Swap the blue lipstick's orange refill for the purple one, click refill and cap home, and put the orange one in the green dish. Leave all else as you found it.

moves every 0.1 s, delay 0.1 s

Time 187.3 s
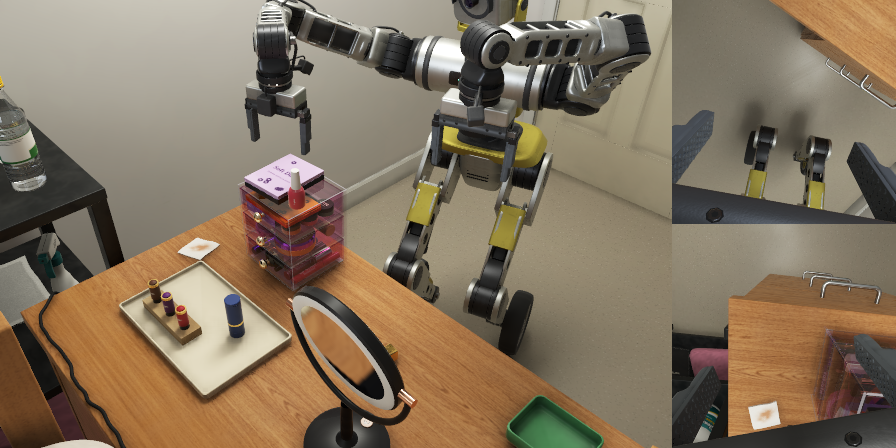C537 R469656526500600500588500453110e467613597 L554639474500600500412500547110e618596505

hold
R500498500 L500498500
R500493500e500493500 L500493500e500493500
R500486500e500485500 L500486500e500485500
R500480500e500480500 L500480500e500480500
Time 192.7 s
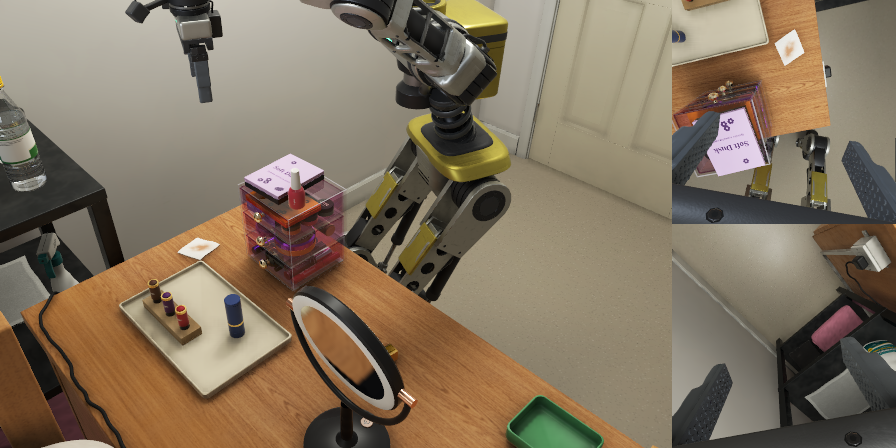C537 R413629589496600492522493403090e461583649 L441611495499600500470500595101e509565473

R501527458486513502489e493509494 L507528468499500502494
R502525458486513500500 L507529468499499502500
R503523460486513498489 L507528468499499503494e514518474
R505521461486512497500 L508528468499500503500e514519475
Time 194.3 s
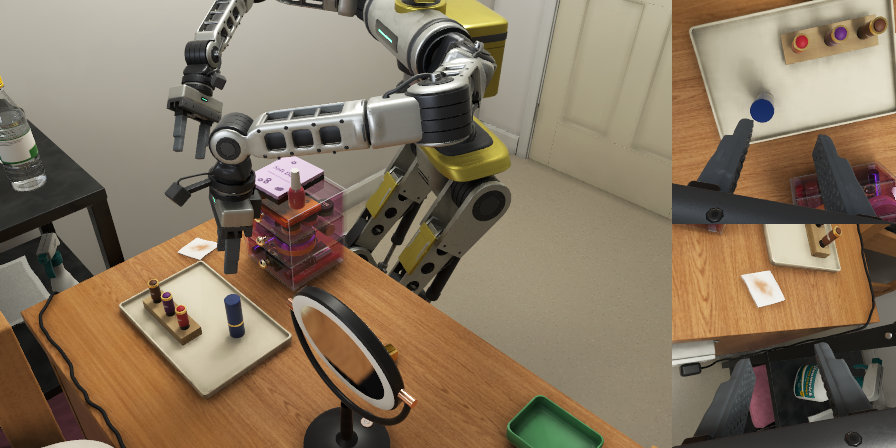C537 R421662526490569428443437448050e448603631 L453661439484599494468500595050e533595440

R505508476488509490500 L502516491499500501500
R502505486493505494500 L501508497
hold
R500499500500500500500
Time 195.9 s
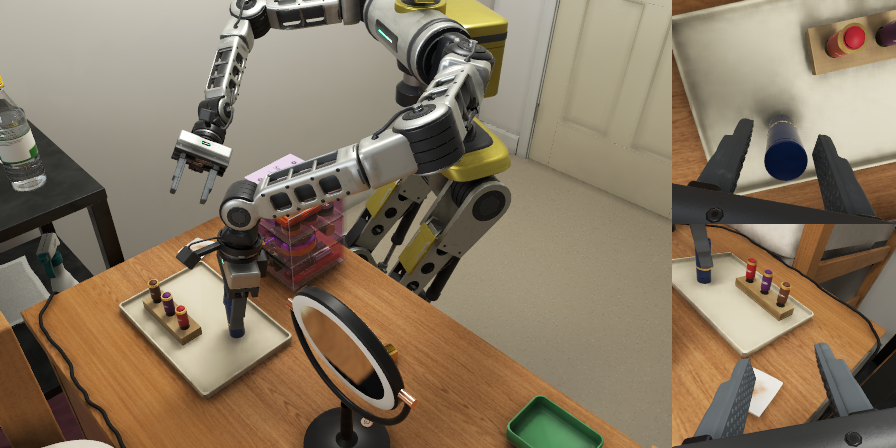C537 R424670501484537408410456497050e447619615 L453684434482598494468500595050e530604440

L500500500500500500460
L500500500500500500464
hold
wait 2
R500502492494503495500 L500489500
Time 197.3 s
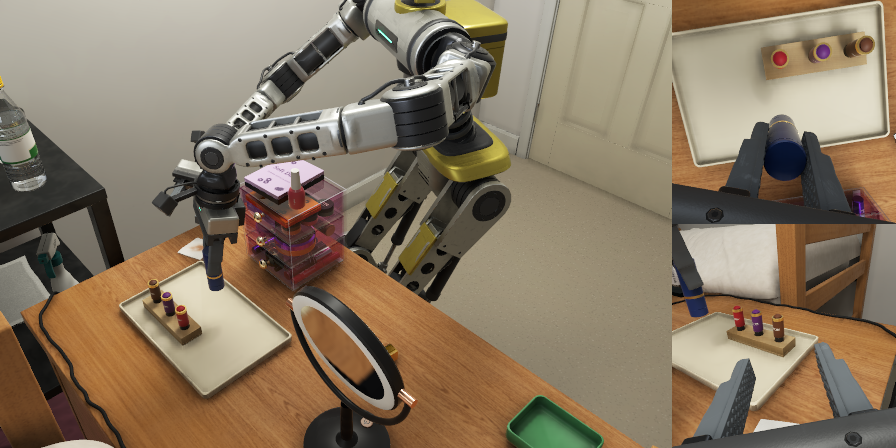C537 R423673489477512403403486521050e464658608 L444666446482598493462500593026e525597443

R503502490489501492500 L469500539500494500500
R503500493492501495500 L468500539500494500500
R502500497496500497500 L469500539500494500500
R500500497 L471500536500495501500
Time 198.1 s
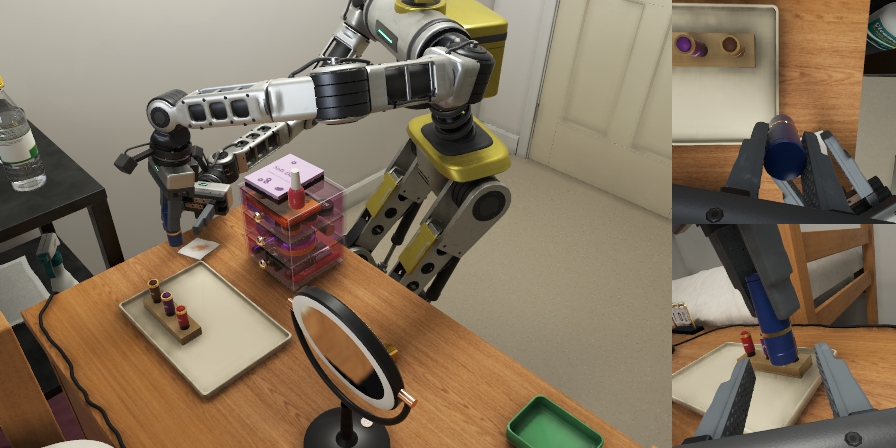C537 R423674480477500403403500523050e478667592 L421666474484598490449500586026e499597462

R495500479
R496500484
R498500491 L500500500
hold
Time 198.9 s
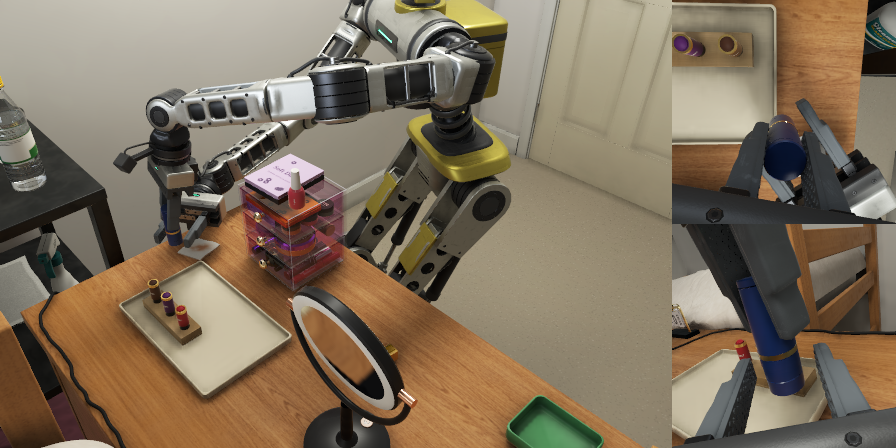C537 R421674471477500403403500523032e479660580 L421666474484598491449500586026e499597463

R500500500500500500474
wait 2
L500494500
L500486500
L500478501
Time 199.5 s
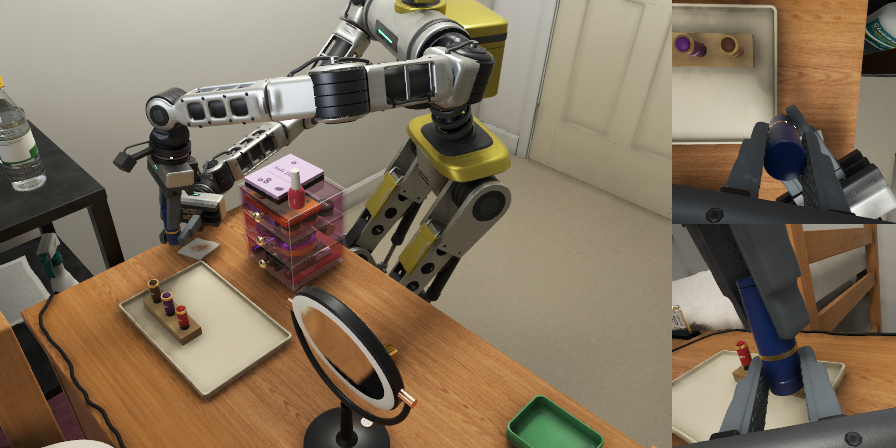C537 R421673471478500403403500522025e479660580 L421665474484598490449500586026e499597463

R499506502501501500500 L499472502
L500474500
L500479499
L500488500
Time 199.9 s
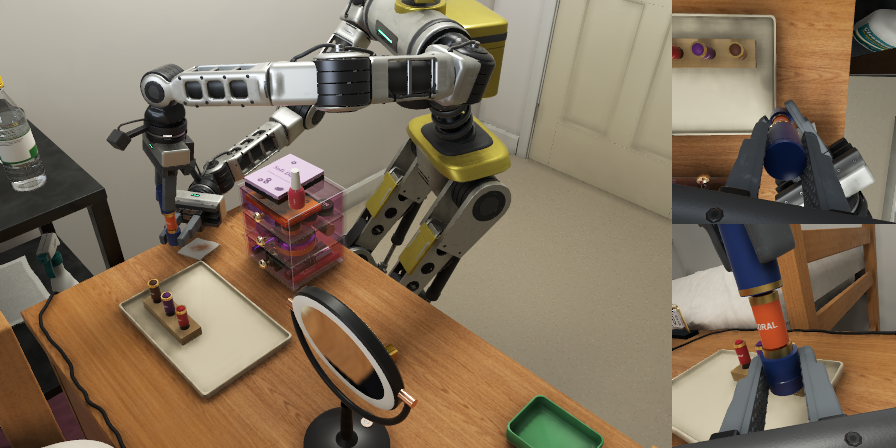C537 R421674471477500403403500523025e479660580 L421654474484598491449500586026e500593463

L500496500
hold
hold
L507500490
L514500479
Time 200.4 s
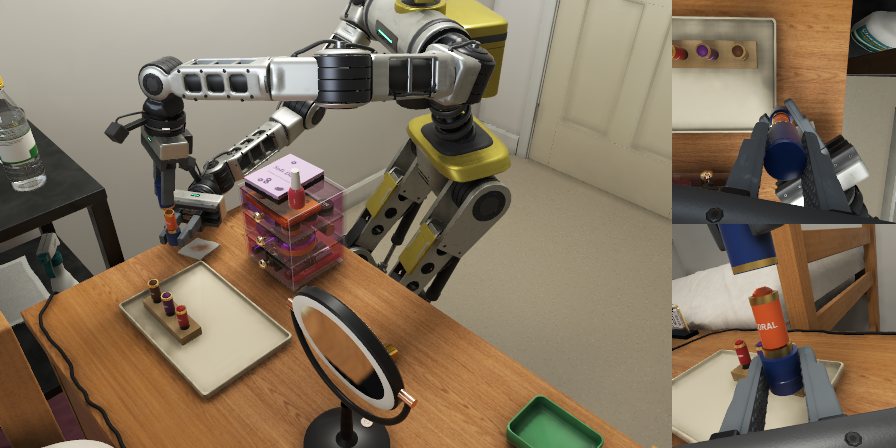C537 R421674471477500403403500523025e479660580 L421652474484598491449500586026e500592463

L521500467
L526501459
L528501456e532500475
L528500456e531501478
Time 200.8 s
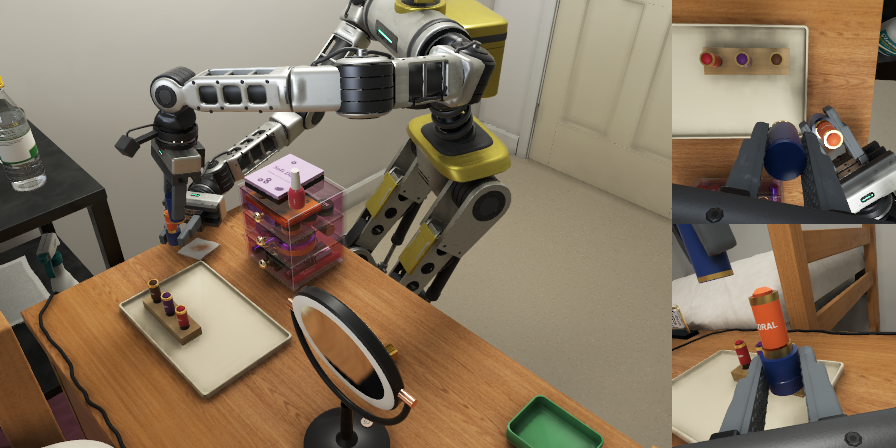C537 R421674471477500403403500523025e479660580 L430652461484598491449500586026e510592454

L528501457e530502481
L528506457
L523518463
L518533471
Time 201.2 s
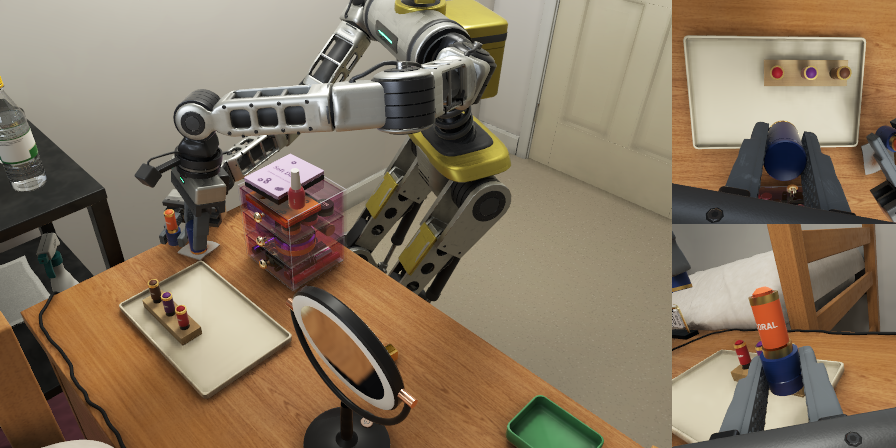C537 R421674471477500403403500523025e479661580 L442653442484598491449500586026e523593445

L510544483
L504550494
L501551499
L500549500e491516502
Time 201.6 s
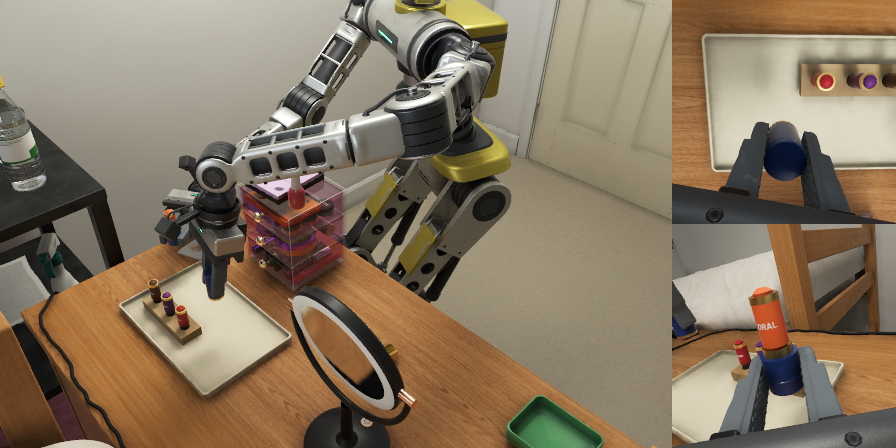C537 R421674471477500403403500523025e479661580 L447671433484598491449500586026e526601442

L500540500
L499528501
L500518501
L500510500
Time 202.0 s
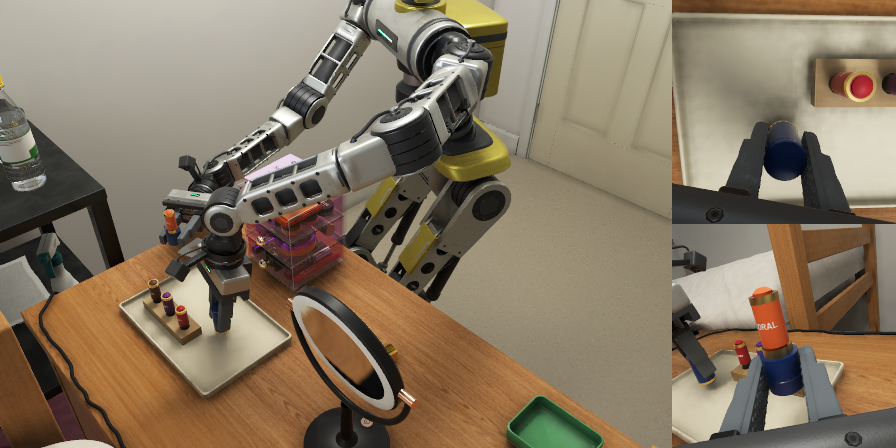C537 R421674471477500403403500523025e479660580 L447689433484598491449500586026e523608443

L500505499
L500501500
hold
hold
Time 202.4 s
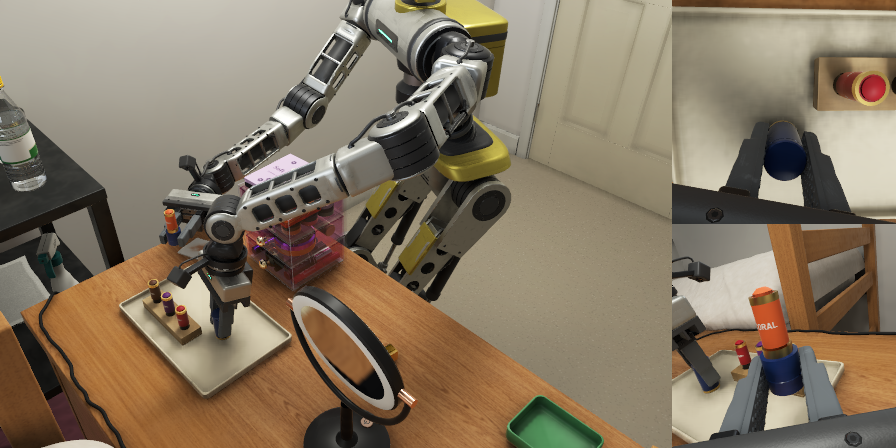C537 R421674471477500403403500523025e479660580 L447691433484598490449500586026e522609443

L500500500
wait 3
L500500500500500500518
hold
L500499500
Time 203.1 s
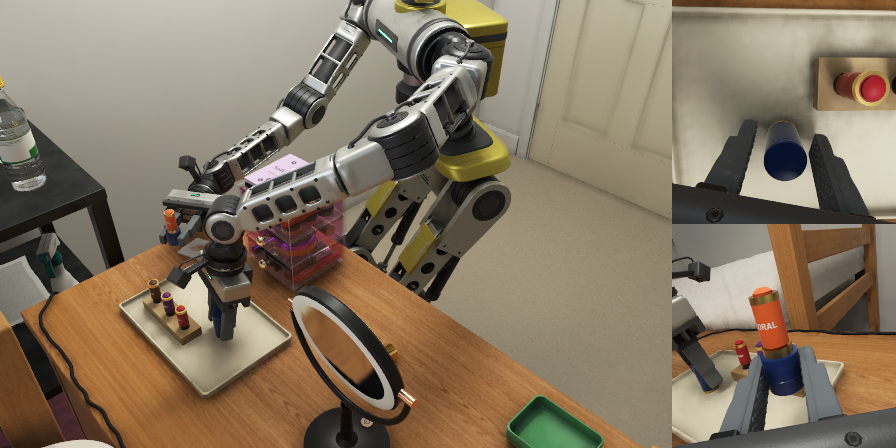C537 R421674471477500403403500523025e479660580 L447691433484598490449500586044e522609443

L500490500
L500478500
L500465500
L500454501
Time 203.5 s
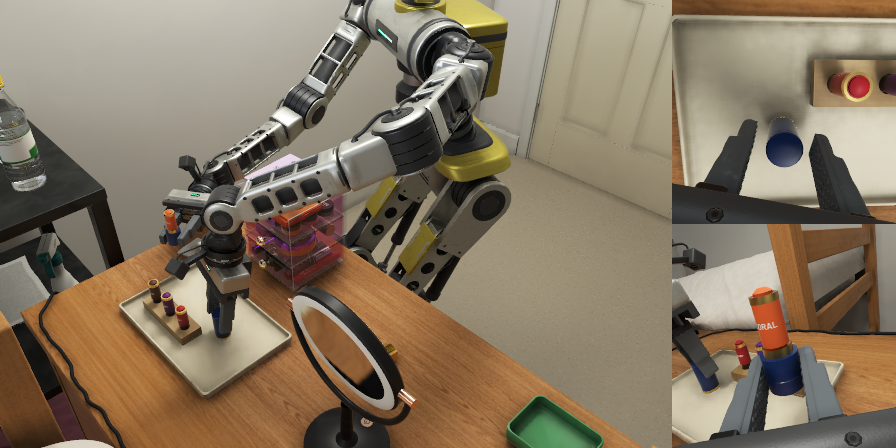C537 R421674471477500403403500523025e479660580 L447685433484598490449500586044e523607442

L500448501
L499448503
L491454513
L483463525e487482510
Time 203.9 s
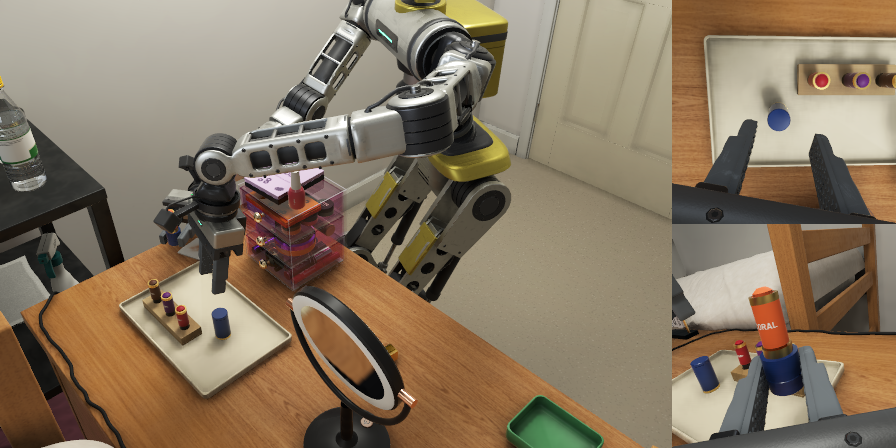C537 R421674471477500403403500523025e479660580 L447662435484598490449500586044e527599442

R500500500 L477477536e477483515
L474490542
L471498544
L471501545
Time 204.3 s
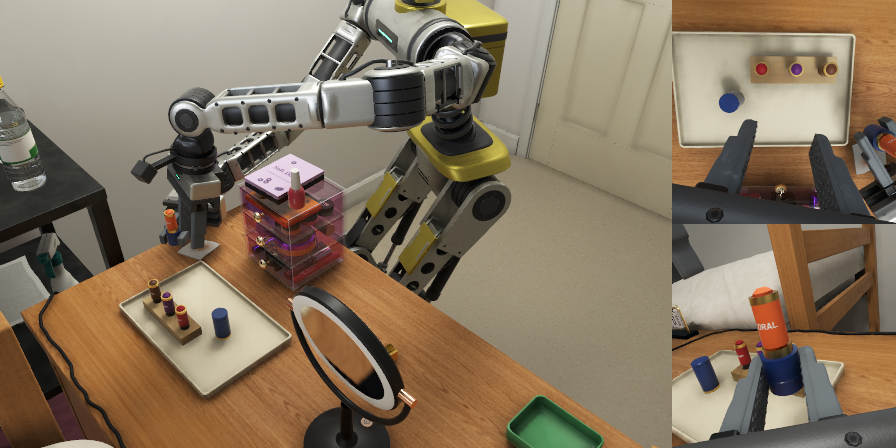C537 R421674471477500403403500523025e479660580 L436654451484598490449500586044e518592448

L471501545
L472501544500500501497
L478512535
L486525522500500500489
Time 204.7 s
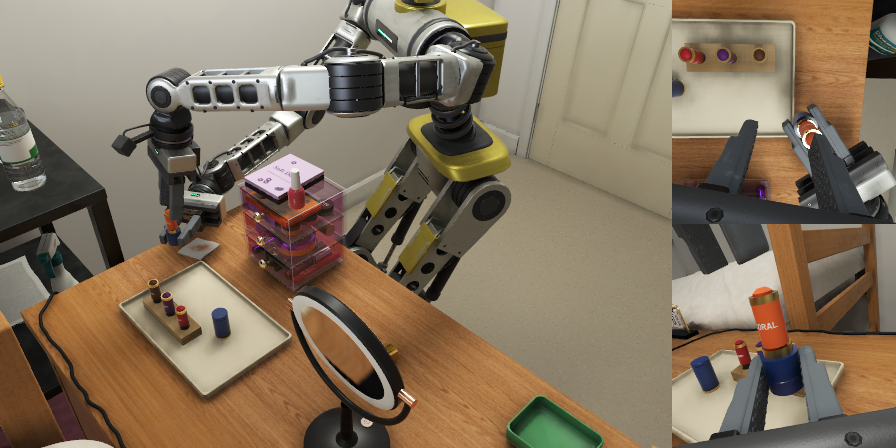C537 R421674471477500403403500523025e479660580 L424655470484598490449500586041e504593458

L494529510
L498525503
L500515500
hold
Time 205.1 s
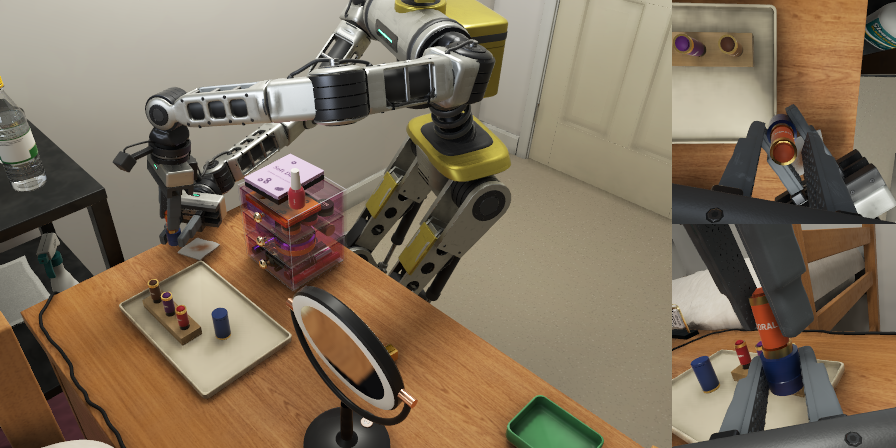C537 R421674471477500403403500523025e479660580 L421666474484598490449500586032e499598463

hold
L500500500500500500468
hold
hold
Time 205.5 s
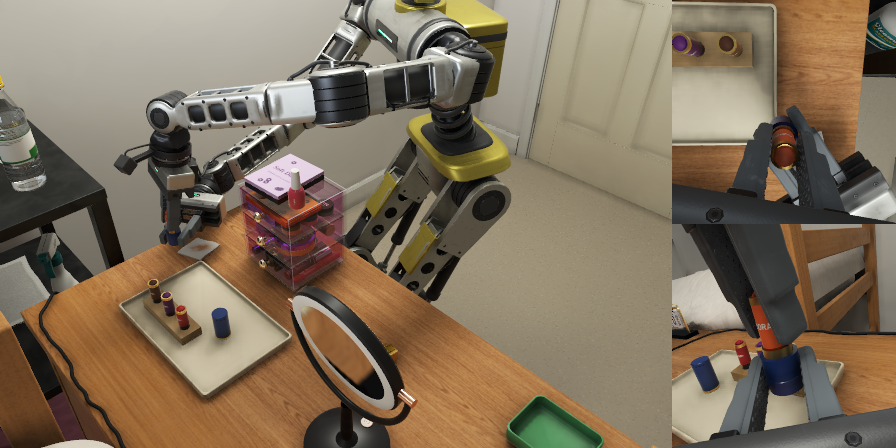C537 R421674471477500403403500523025e479660580 L421667474484598490449500586017e499599462

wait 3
L500495500
L500490500
L500486500
L500483501
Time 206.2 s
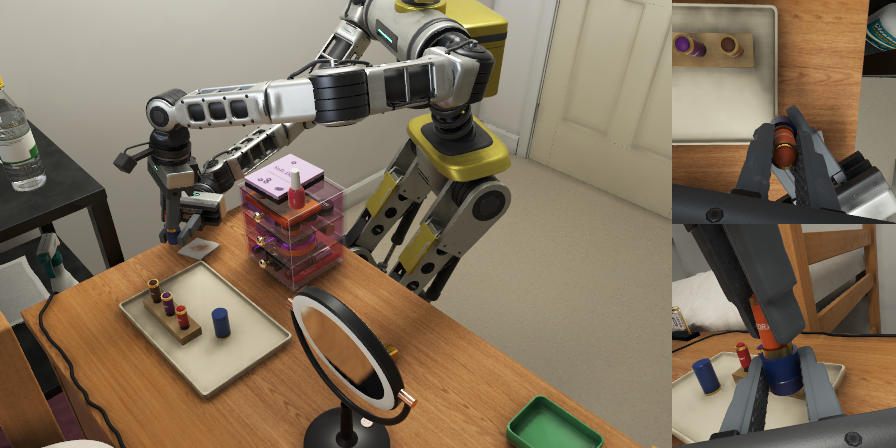C537 R421673471477499403403500523025e479660580 L421665474484598490449501586017e499598462

L500484500
L500486499
L500491500e502493501
Le501495501
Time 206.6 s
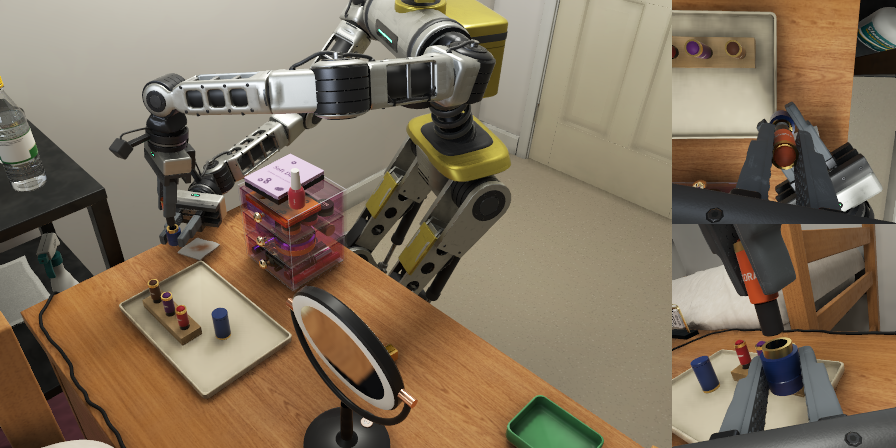C537 R421674471477500403403500523025e479660580 L421658474484598490449500586017e500595462

hold
hold
L508501492
L517500483
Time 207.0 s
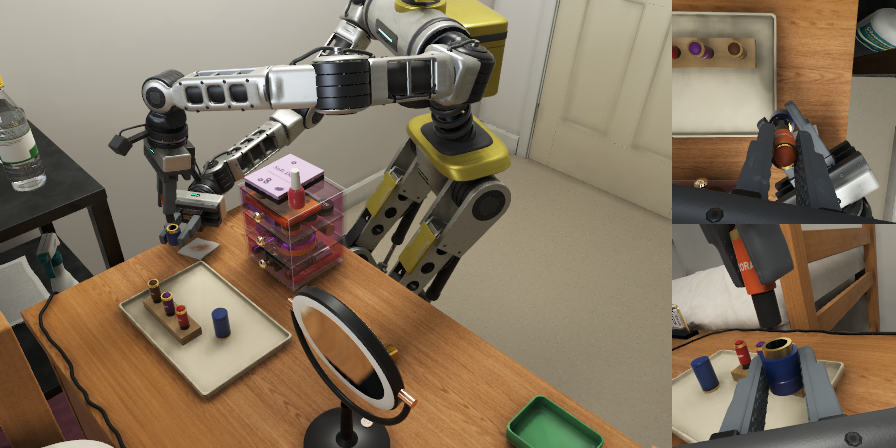C537 R421674471477500403403500523025e479660579 L421658474484598490449500586017e500594463

L527499474
L533500469
L535500466
L536500465
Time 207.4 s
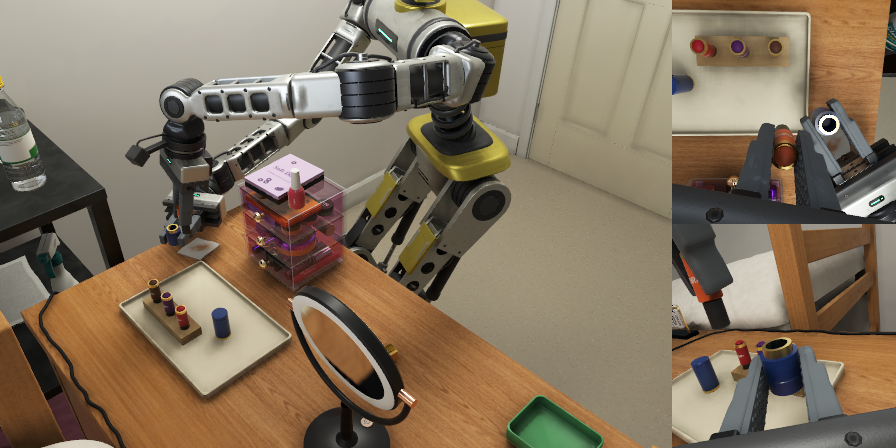C537 R421674471477500403403500523025e479660579 L432658464484598490449500586017e510593453

L536500465
L536500465e539502481
L536500465e539503484
L536501466e539506486
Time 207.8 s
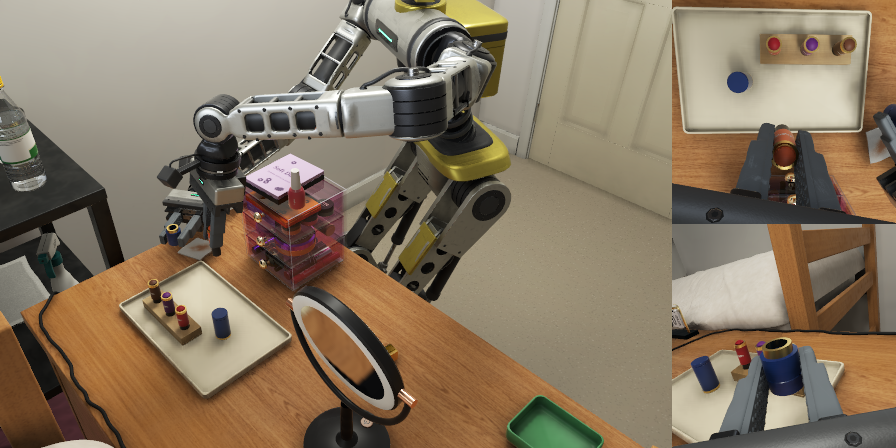C537 R421674471477500403403500523025e479660579 L448658448484598490449500586017e528594443

L535507467e538511488
L533515469e533512491
L524529477
L514540486
